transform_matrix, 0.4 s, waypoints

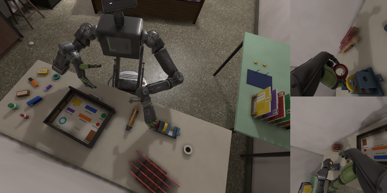R 413 -59 353, 8 99 -15, 91 -13 -38, 96, tips 15 -12 123, 21 106 124, 4 106 125, -13 107 122, -28 104 102. L 582 299 136, 21 60 -78, -97 5 -22, 34, tips 15 -13 124, 15 -80 125, 6 -45 63, -10 -43 56, -22 -42 51. Base. Camera 810 214 1024, -42 1 -91, -10 99 5
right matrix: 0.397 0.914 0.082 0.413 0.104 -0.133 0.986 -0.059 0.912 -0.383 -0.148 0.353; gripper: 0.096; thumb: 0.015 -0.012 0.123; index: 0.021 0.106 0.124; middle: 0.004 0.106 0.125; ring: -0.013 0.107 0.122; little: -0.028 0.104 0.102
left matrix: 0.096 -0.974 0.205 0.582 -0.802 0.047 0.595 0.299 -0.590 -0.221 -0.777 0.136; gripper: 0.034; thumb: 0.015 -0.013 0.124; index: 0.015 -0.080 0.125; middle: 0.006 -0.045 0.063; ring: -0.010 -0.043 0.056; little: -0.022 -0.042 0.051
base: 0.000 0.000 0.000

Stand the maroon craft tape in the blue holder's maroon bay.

left matrix: -0.155 -0.967 0.201 0.561 -0.612 0.253 0.749 0.328 -0.775 -0.007 -0.631 0.125; gripper: 0.019; thumb: 0.016 -0.032 0.121; index: 0.017 -0.061 0.122; little: -0.021 -0.041 0.051
